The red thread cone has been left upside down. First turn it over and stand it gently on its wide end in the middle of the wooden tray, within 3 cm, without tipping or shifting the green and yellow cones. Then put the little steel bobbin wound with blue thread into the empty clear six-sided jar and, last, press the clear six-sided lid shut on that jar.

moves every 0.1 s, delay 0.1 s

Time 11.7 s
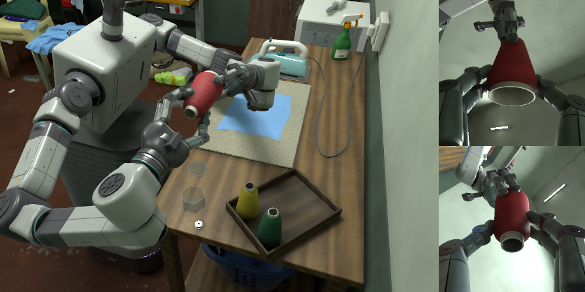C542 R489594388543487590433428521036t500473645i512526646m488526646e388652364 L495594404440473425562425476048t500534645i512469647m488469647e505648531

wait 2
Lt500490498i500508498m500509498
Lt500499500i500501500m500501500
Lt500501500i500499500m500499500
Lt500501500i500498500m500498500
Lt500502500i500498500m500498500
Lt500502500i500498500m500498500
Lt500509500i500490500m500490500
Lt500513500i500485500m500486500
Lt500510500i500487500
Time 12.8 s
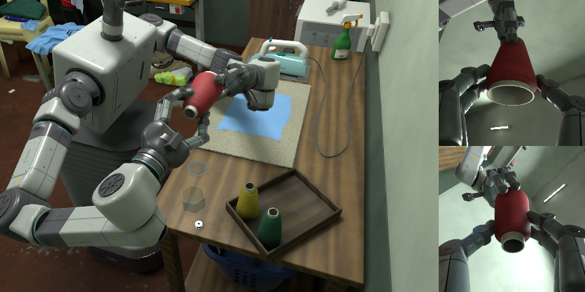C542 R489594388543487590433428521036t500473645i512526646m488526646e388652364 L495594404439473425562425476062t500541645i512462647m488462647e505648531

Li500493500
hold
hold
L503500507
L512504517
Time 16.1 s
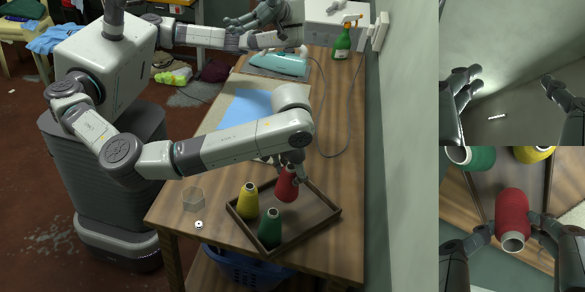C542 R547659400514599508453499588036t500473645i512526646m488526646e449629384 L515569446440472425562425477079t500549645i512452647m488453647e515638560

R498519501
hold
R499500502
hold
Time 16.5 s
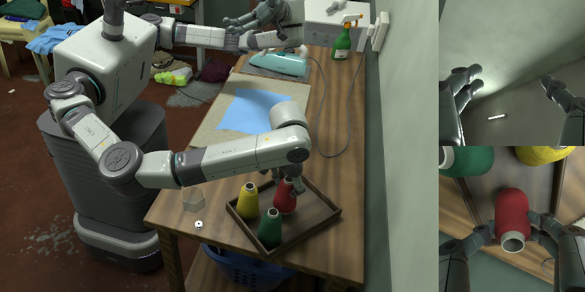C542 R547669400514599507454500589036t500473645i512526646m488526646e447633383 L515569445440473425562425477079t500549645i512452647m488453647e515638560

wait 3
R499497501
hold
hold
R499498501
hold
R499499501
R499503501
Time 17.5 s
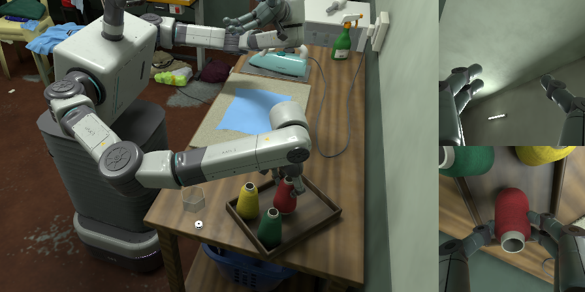C542 R547668400514599507454500589036t500473645i512526646m488526646e448633383 L515569446440473425562425477079t500549645i512452647m488453647e515638560

R499507500
R499509500
R499508500
R499506501
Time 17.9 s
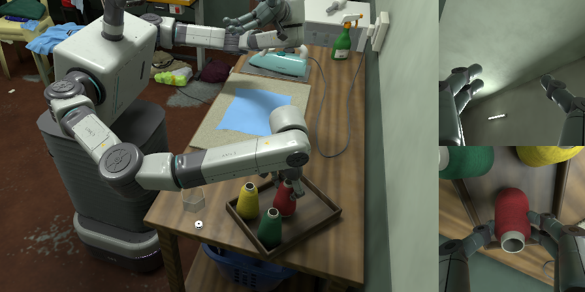C542 R547672399514599507454500589036t500473645i512526646m488526646e447635383 L515569446440473425562425477079t500549645i512452647m488453647e515638560

R499504501
hold
hold
Rt500510497i500492498m500491498
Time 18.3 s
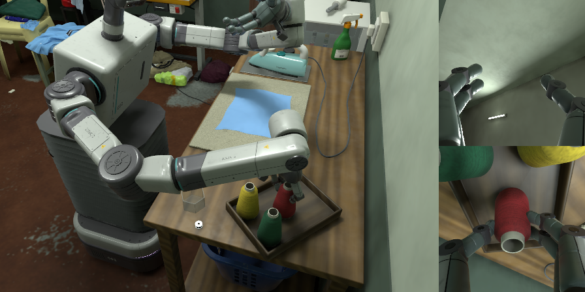C542 R547674399514599507454500589036t500473645i512526646m488526646e447636382 L515569446440473425562425477079t500549645i512452647m488453647e515638560

Rt500499500i500499500m500499500
Ri500501500m500501500
Rt500499500i500502500m500502500
Rt500499500i500502500m500502500
Rt500498500i500503500m500503500
Rt500492500i500509500m500508500
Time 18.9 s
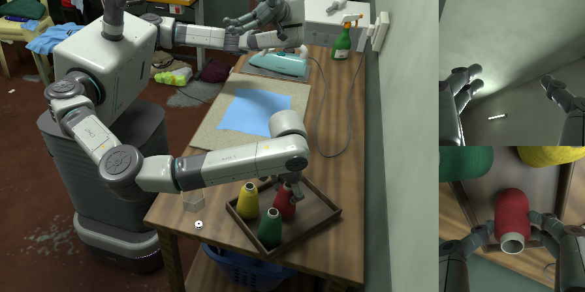C542 R547674399514599507454500589041t500470645i512528646m488528647e447636382 L515569445440473425562425477079t500549645i512452647m488453647e515638560

Ri500508500 L498498502
hold
Rt500498500
R498492501
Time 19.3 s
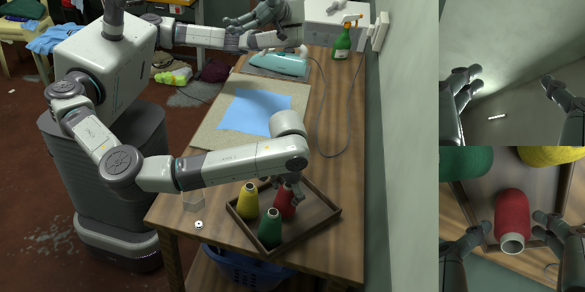C542 R547674399514599507454500589055t500463645i512536646m488535646e447636382 L515569446440473425562425477079t500549645i512452647m488453647e515638560

R497481500
R497468500
R496459500
R489460499499496500500
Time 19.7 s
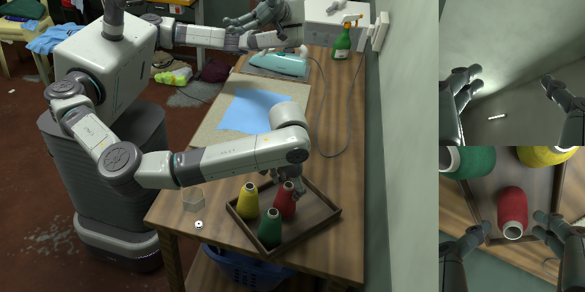C542 R546666399514599507454500589056t500463645i512536646m488536646e447633382 L515569445440473425562425477079t500549645i512452647m488453647e515638560

R477473497498489501500
R467486495498484502500
R462494494498481502500
R461497495498480502500
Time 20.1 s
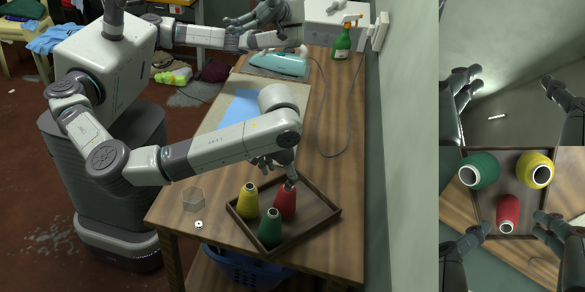C542 R536656397512599507440501580056t500463645i512536646m488536646e443629379 L515569446440473425562425477079t500549645i512452647m488453647e515638560

R462498495497481502500
R462498496497481502500
R461498495498480502500
R462498495498481503500
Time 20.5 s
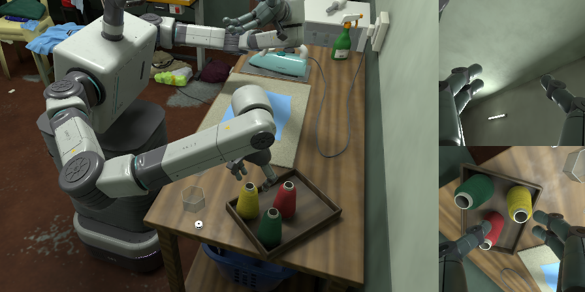C542 R521656394508600505420503560056t500463645i512536646m488536646e431631372 L515569446440473425562425477079t500549645i512452647m488453647e515638560

R461497495498481503500
R461497495497481502500
R462498495498481502500
R462501495498480502500
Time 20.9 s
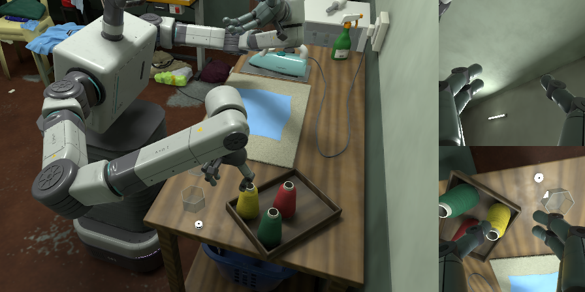C542 R505656391504600503407503536056t500463645i512536646m488536646e419632366 L515569445440473425562425477079t500549645i512452647m488453647e515638560

R461505496497480502500
R465516496497482502500
R471531497498486502500
R481543498499490502500
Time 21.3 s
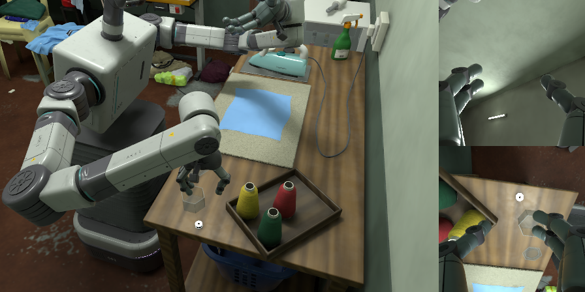C542 R490661389501600500401501510056t500463645i512536646m488536646e406633363 L515569446440473425562425477079t500549645i512452647m488453647e515638560

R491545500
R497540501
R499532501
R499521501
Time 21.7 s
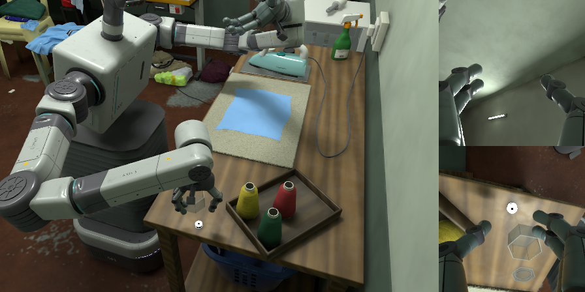C542 R486679388500600500400500504056t500463645i512536646m488536646e398637362 L515569445440473425562425477079t500549645i512452647m488453647e515638560

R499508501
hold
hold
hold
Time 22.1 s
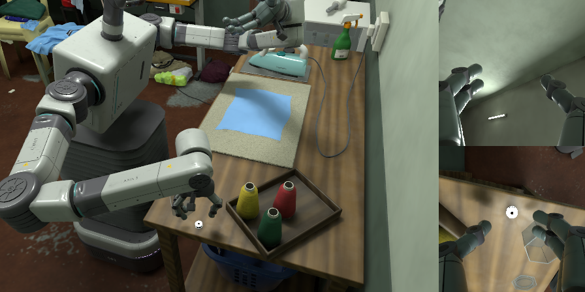C542 R486683388500600500400500504056t500463645i512536646m488536646e397638362 L515569446440473425562425477079t500549645i512452647m488453647e515638560

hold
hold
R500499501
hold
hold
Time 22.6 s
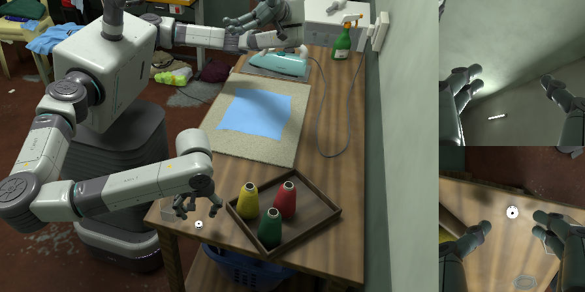C542 R487683388500600500400500504056t500463645i512536646m488536646e397638362 L515569446440473425562425477079t500549645i512452647m488453647e515638560

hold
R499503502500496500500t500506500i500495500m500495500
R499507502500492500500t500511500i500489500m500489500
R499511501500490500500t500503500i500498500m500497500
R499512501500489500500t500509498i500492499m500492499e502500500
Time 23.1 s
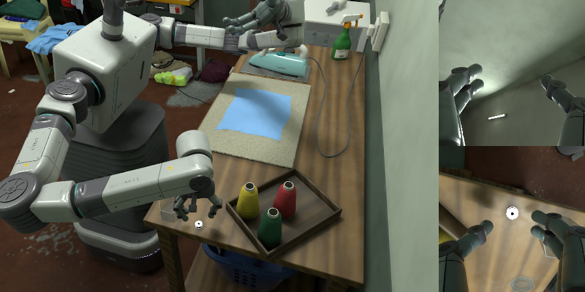C542 R487685388500600500400500498048t500468646i512532647m488532647e397638362 L515569446440473425562425477079t500549645i512452647m488453647e515638560

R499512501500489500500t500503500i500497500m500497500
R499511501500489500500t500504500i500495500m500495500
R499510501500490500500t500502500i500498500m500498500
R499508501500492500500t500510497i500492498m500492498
